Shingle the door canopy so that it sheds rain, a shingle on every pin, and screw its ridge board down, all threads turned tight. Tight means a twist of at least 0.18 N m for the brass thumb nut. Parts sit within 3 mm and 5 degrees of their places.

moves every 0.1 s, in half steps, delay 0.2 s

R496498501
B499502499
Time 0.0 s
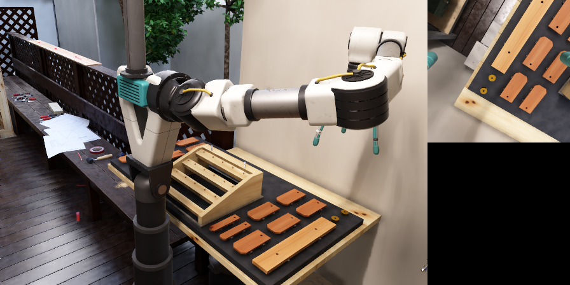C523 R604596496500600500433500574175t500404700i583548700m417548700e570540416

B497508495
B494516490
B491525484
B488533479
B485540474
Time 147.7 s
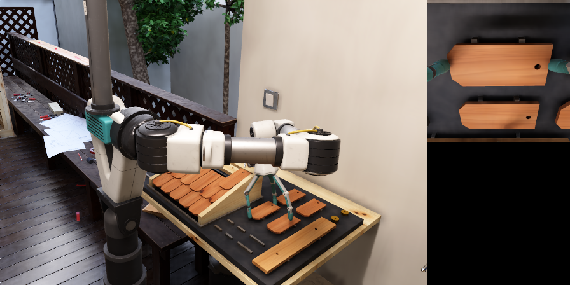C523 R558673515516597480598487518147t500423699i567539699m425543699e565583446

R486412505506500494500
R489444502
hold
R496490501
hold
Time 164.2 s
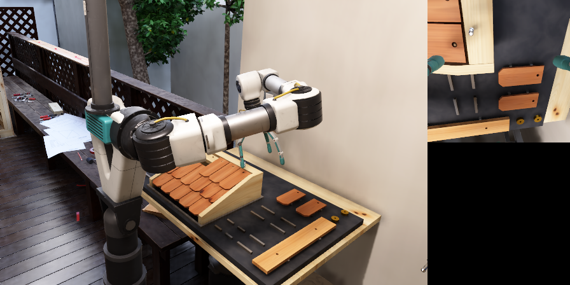C523 R557638548527596488596475516160t500413699i575543700m425543699e559563472

R624576479490500510500
R605598480491500508500e507552500
R576612484493498507500e506556506
R553614489496498505500
R530602491498498504500
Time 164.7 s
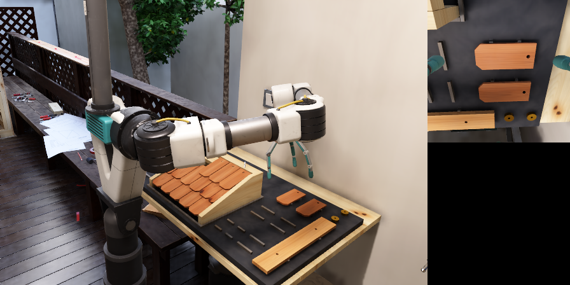C523 R581651544519596482597484518160t500413699i575543700m425543699e561570468

R517582493
R507552496498500501500
R501528497
hold
hold
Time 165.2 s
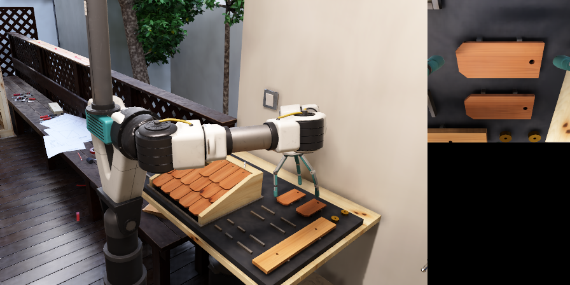C523 R587668542517597480597487519160t500413699i575543700m425543699e562579469

hold
R497498499
R497500499
R502512496
R506524494
R506532491
R506530494
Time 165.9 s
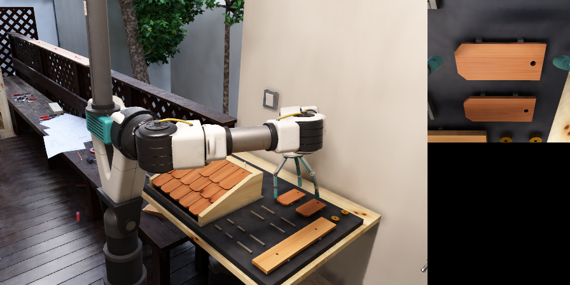C523 R587669542517597480597487519160t500413699i575543700m425543699e562580470

hold
hold
R497502499
hold
hold
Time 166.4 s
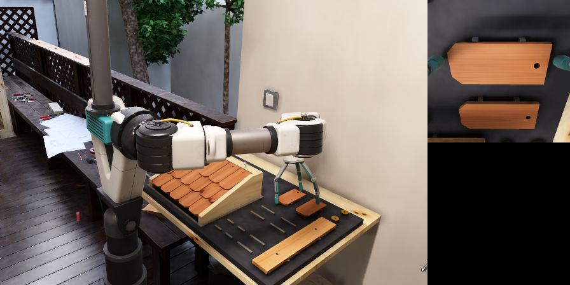C523 R588674541517597480597487519160t500413699i575543700m425543699e562583469

R497498499
Rt500510500i492496500
hold
Rt500508500i493496500
Ri497498500
Rt500503501i496496500
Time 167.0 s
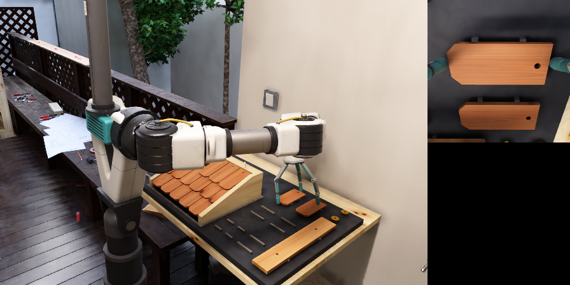C523 R588674541517597480597487519150t500422699i569540700m425543699e562583469

Rt500504501i495494500
Rt500505501i494493500
Rt500506501i493492500
Rt500507501i493491501
Rt500508501i493490502
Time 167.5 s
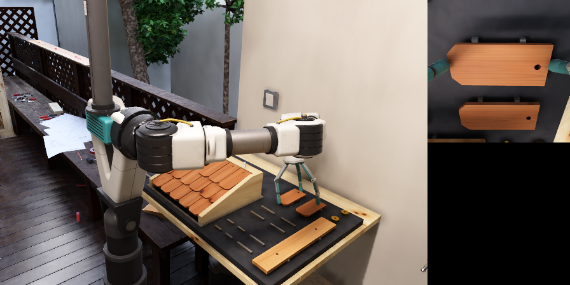C523 R588674541517597480597487519148t500423700i566539699m425543699e562583469

hold
hold
R497474499502500499500
R496446501
R493410500503500498500
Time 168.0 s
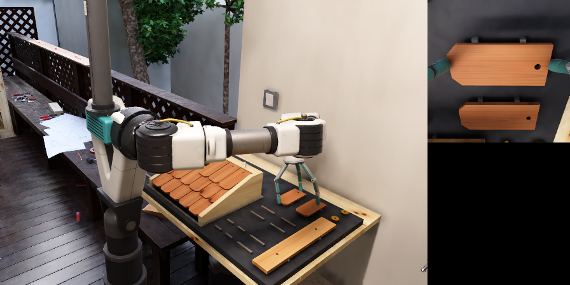C523 R588674541517597480597487519147t500423700i567539699m425543699e562583469

R488392501502500496500
R491410501
R493444500
hold
hold
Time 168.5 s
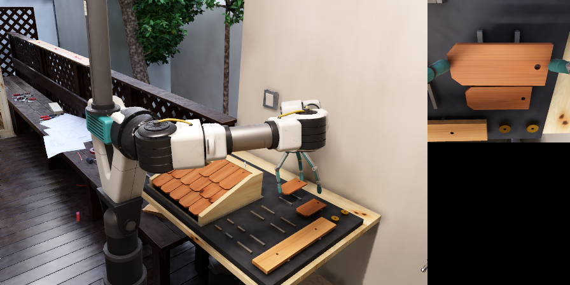C523 R588661541518597482597485518147t500423700i567539699m425543699e562576467

hold
hold
R493474500502500499500
R489450502
R475420505503500498500
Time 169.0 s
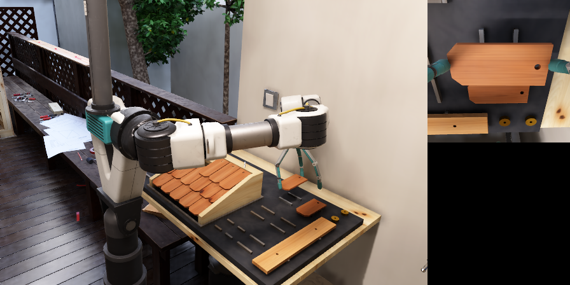C523 R588658541518596481597485518147t500423700i567539699m425543699e562575467

R456402510504500495500
R427400518506500494500
R401408526504500492500
R379428531506500491500e487456521
R365446536506500491500
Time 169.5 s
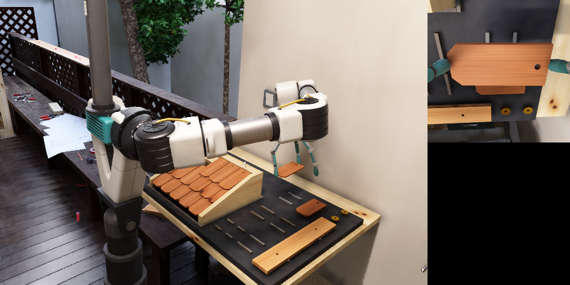C523 R581643543521596484597482518147t500423700i567539699m425543699e562568465

R359468538506500491500
R354482538509500492500
R353494539509500492500
R350500539509500492500
R350504539509500492500
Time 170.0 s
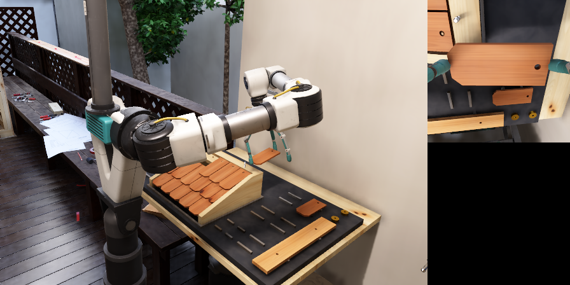C523 R557635550527596488595475517147t500423700i567539699m425543699e559561472

R350508539508500490500
R351510540508500490500
R351512540507500493500
R354514541507500493500
R358520540508500494500e437498596
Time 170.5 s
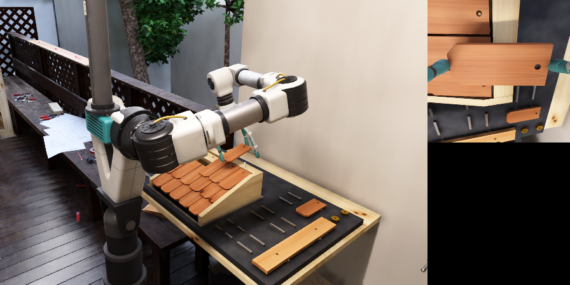C523 R530636558533594493593468516147t500423700i567539699m425543699e553560486

R369528538506500494500
R384534535505500497500
R415542528503500498500
R448546523
R476536514
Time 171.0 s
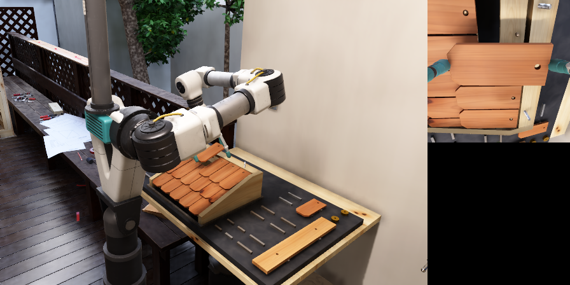C523 R505641566537593497592464514147t500423700i567539699m425543699e541559505

R490522507502498499500
hold
hold
hold
hold
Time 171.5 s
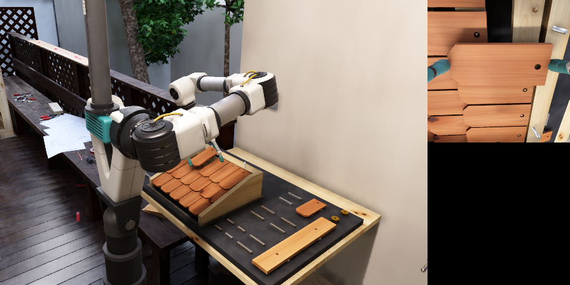C523 R501647569538593498592463514147t500423700i567539699m425543699e537563511

R498508501502502499500
R499516503501504497500
R499522503
R499522506
R499518503
R499512503
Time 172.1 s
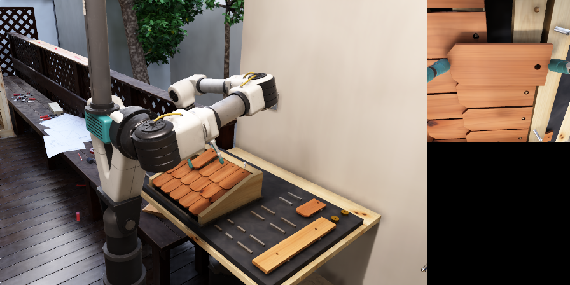C523 R501649569539592498592462513147t500423700i567539699m425543699e537564511

R498506501
hold
hold
hold
Rt500490500i507504500
Ri508505500
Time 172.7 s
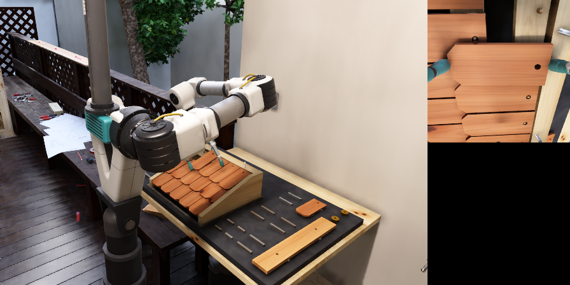C523 R502651569539592498592462513147t500423700i567539699m425543699e537565512

Rt500489499i509506499
Rt500492499i504503500
Rt500497500i499500500
Rt500503500
Rt500507500i498499500
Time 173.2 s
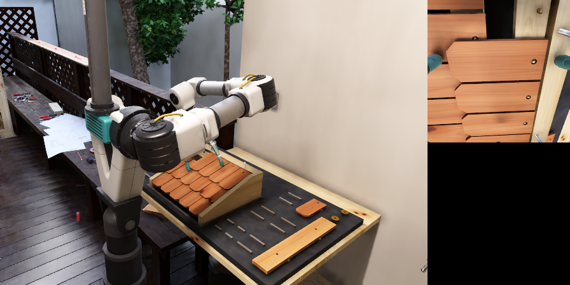C523 R502651569539592498592462513164t500409699i576544699m425543699e537565512

Rt500507500
Rt500502500
Rt500499500
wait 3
R498478494t500499500i501500500
R505456487
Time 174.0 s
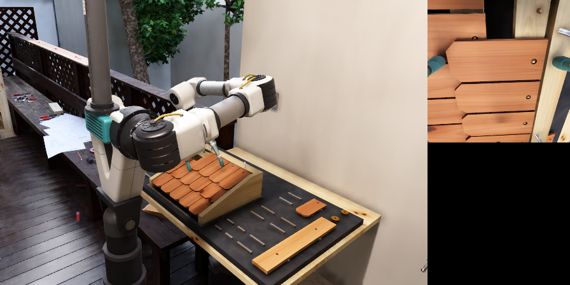C523 R502651569539592498592462513158t500415699i574543699m425543699e537565512

R533442473498500501500
R567442460497500502500
R602452450496500505500
R622462444494500506500
R632472442493500507500
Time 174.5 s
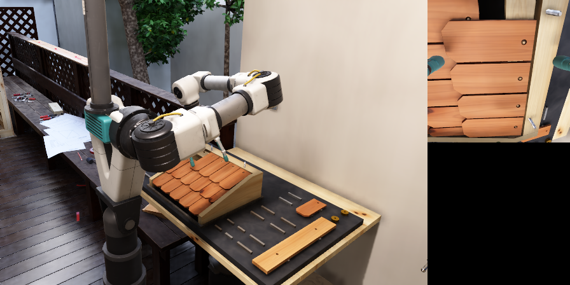C523 R509643564538593497592463513159t500414699i574543699m425543699e543560503

R637478441493500507500
R639484442493500507500
R640486444493500507500
R640488444493500507500
R640488444491500508500
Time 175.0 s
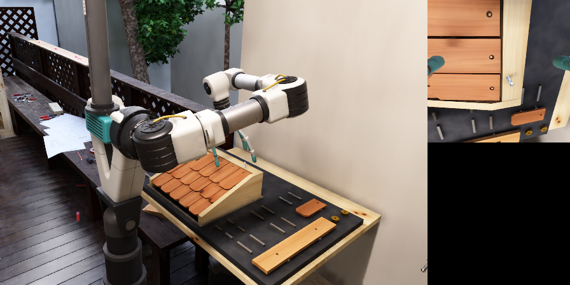C523 R532639554533594494594468515159t500414699i574543699m425543699e554560486

R640488444491500508500
R640488444491500508500
R640490444491500508500
R640494444491500508500
R640504444493500507500
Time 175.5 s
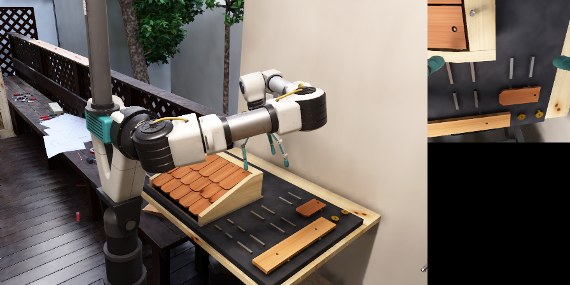C523 R559638543527596489595475516159t500414699i574543699m425543699e560562466

R638516443493500507500
R632536445493500507500e508520458
R624556448493500507500e508530468
R610580455494500506500
R591600460493498504500
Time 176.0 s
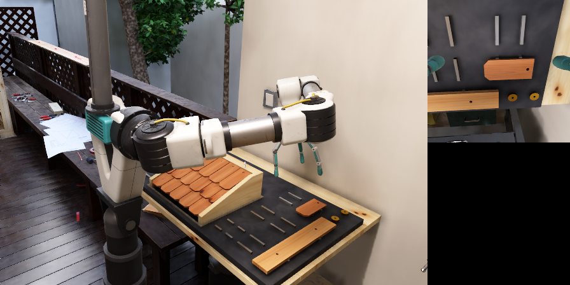C523 R585641532521596484597482517159t500414699i574543699m425543699e563565455

R566612470495498503500
R545612477495498503500
R527598486
R513580491498500501500
R506552494
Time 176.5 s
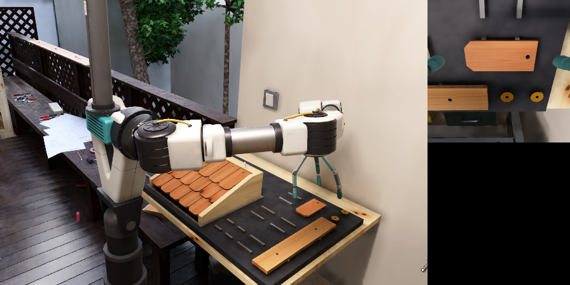C523 R601660524517597480597486519159t500414699i574543699m425543699e564574454

hold
hold
R497500499
hold
hold
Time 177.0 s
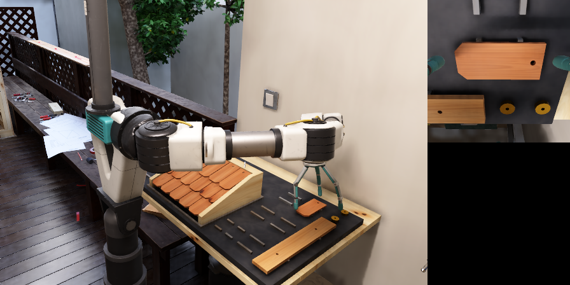C523 R602669523517597480597487519159t500414699i574543699m425543699e564579454

R501512497
R504524495
R507532493
R506530494
R501520494
hold
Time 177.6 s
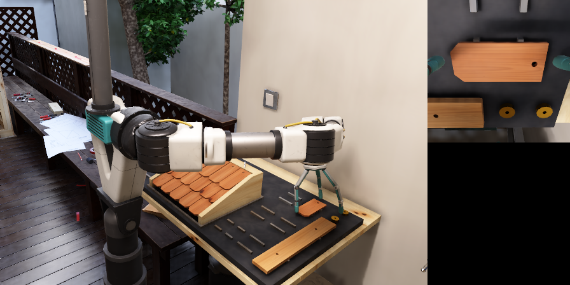C523 R603672523517597480597487519159t500414699i574543699m425543699e564580454

hold
hold
hold
Rt500510500i492495500
hold
hold
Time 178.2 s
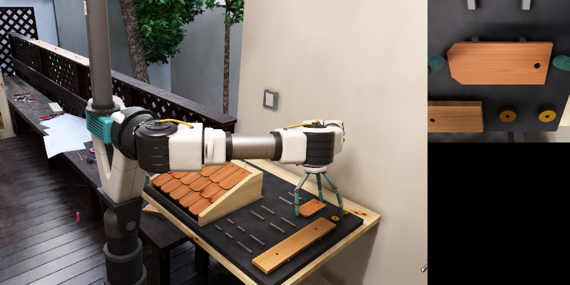C523 R604674522517597480597487519159t500414699i574543699m425543699e564582454

Rt500502501i497498501
Rt500503501i495497501
Rt500505502i493495502
Rt500506502i493494502
Rt500507501i493492502
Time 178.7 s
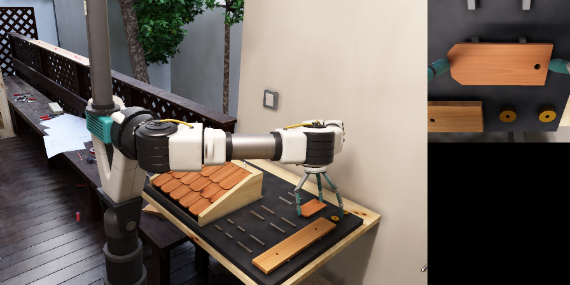C523 R604674522517597480597487519148t500423699i567540699m425543699e564582454

Ri493491501
Rt500507500i493489501
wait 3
R496474501
R494446502
R486412505502500499500
R480394506503500498500
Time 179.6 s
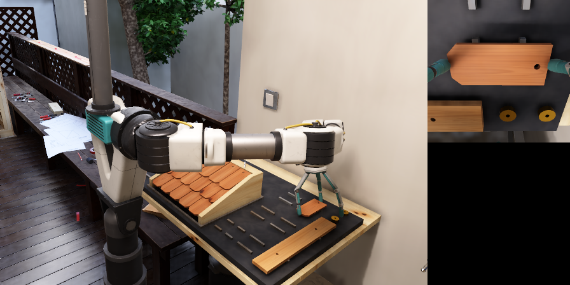C523 R604673522517597480597487519147t500423699i567539700m425543699e564582454

R480412506
R486442505
hold
hold
hold
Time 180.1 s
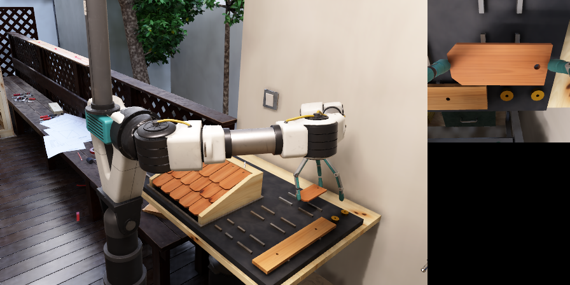C523 R601658523518597482597485519147t500423699i567539700m425543699e564575452

hold
hold
R492474503
R485448506501500497500
R461420517
R436408527502500496500e494456506
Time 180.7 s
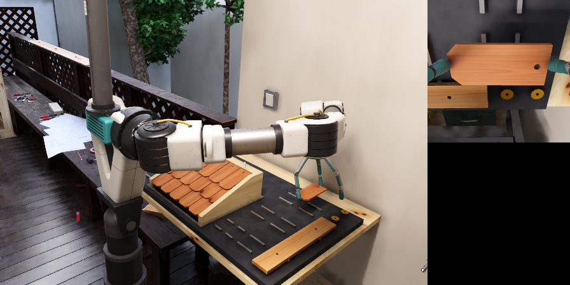C523 R601657524518597481597486518147t500423699i567539700m425543699e564574452

R407412541504500495500e493456514
R386424553504500495500e491456526
R369442560506500494500
R358458565506500494500
R355470567506500494500
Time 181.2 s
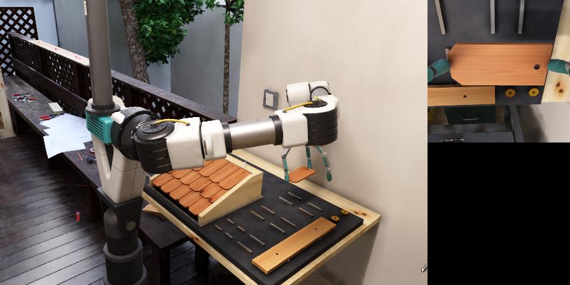C523 R588642530521596484597482518147t500423699i567539700m425543699e563567453

R352480567507500493500
R352486567507500493500
R352488567507500493500
R352490567507500493500
R352490567506500491500
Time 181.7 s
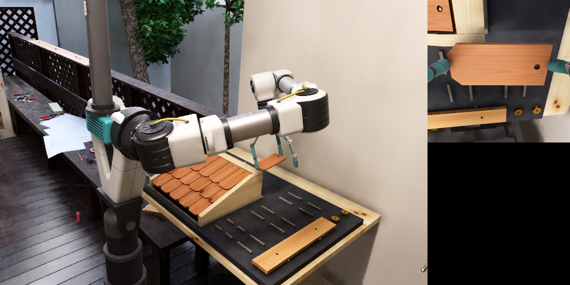C523 R561637543526596488596476517147t500423699i567539700m425543699e561562464

R352492567507500493500
R352490567507500493500e453482602
R352492567507500493500
R352492567507500493500
R352496567507500493500
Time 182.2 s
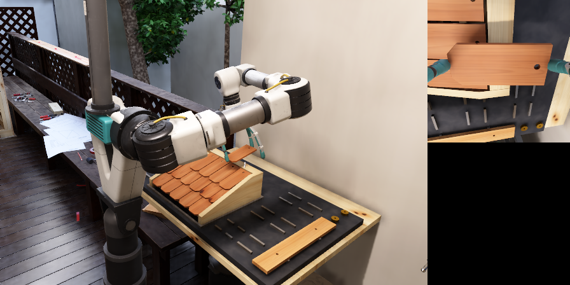C523 R534635557531595492594471516147t500423699i567539700m425543699e555559483

R352498567507500493500
R353506568507498493500
R357516568
R372532565507498496500
R391548557505500497500
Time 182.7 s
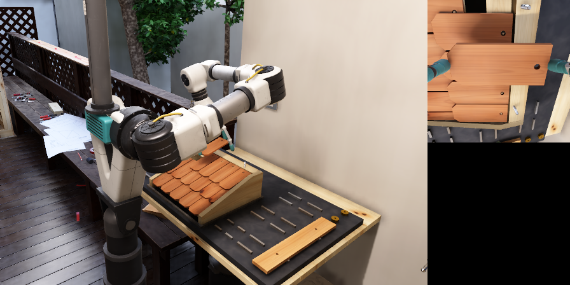C523 R505635572536593496592465515147t500423699i567539700m425543699e537557509

R425558543
R454560529503500498500
R480544516
hold
hold
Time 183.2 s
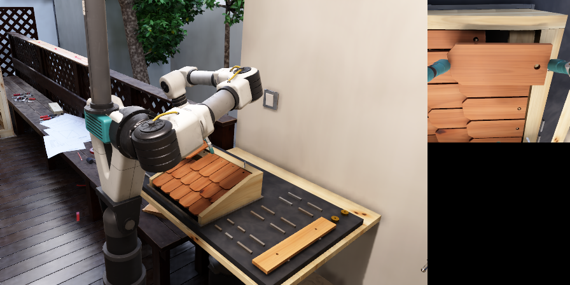C523 R491644580538592498592463514147t500423699i567539700m425543699e527561520

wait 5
R499498498
hold
hold
R500508500499500498500
R501516502
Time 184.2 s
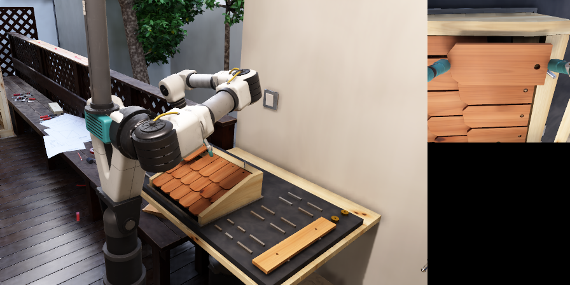C523 R491647581538592498592463514147t500423699i567539700m425543699e526563521

R502522503
R502522503499502498500
R501518502
R498514501
R498508501
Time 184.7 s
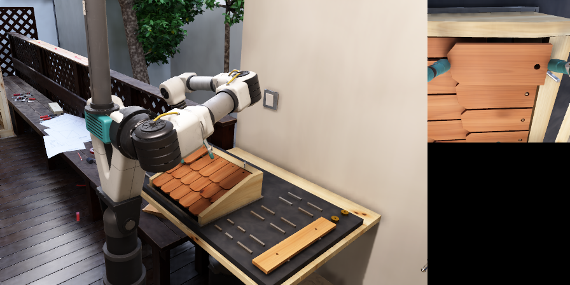C523 R492650581539592498591462514147t500423699i567539700m425543699e526564522

hold
hold
hold
Rt500490500i507504500
Ri508505500
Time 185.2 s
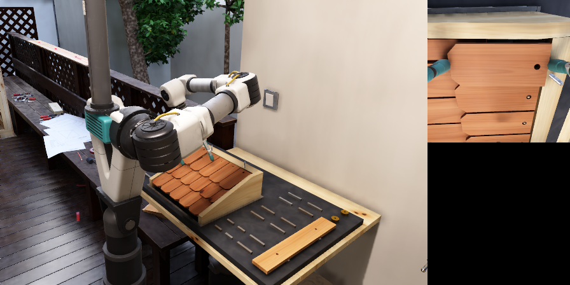C523 R492652581539592497591462514147t500423699i567539700m425543699e526566522

Rt500490500i508505500
Rt500488498
Ri499500500
Rt500495499i498499500
Rt500506501
